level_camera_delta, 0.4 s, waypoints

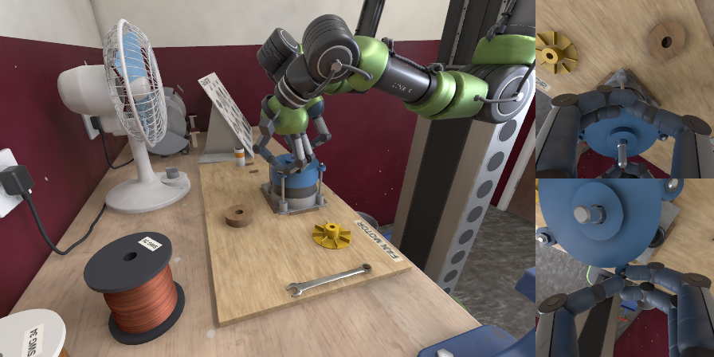R 85 214 580, 4 100 -3, -74 5 67, 0, tips 0 -9 127, 12 10 128, -12 1 125. L 20 215 462, -5 100 3, -86 -5 51, 0, tips 0 8 126, 12 2 124, -12 -11 129. Base. Camera 322, -2 44 90, 100 3 0

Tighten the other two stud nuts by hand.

R502500497500573501500t500514491i500487494m500496499 L499500500500551500500t500479481i500509495m500523485 B500500500
